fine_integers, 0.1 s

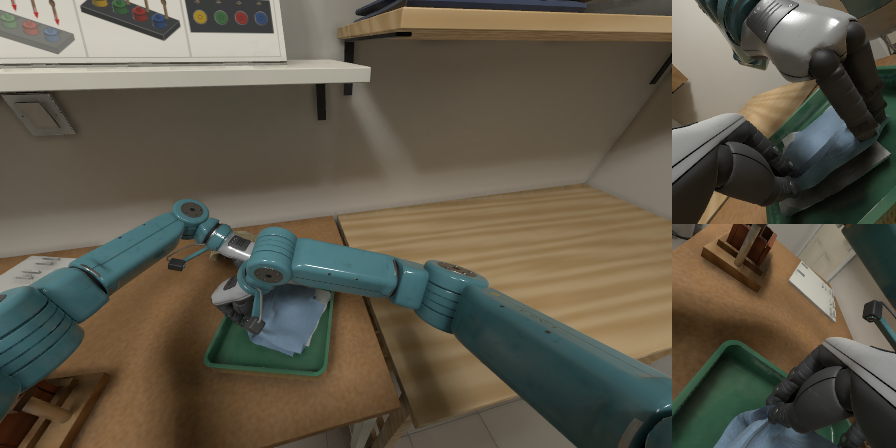R 482 119 55, -2 -3 -100, 44 90 -4, 0, tips 12 39 125, 21 48 125, 3 49 125. L 575 74 53, -10 -26 -96, 35 90 -28, 0, tips 13 -40 125, 21 -51 126, 4 -49 125. Base. Head -12 38. Camera 201 -18 501, 77 -16 -62, -21 -98 0
48210,11858,5539,-7015,-30539,555,0,1234,3883,12480,2140,4847,12507,280,4911,12463,57518,7425,5338,-5661,-30130,4256,0,1319,-4016,12504,2118,-5108,12589,369,-4944,12465,0,0,0,-2092,6642

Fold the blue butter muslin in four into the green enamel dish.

48079,11233,6926,-6807,-30587,428,0,1844,7169,10929,1835,2776,11422,468,4016,11985,57181,6970,6782,-5620,-30310,3596,0,1860,-7315,10877,1889,-2893,11494,498,-3998,11920,0,-28,0,-2118,6643
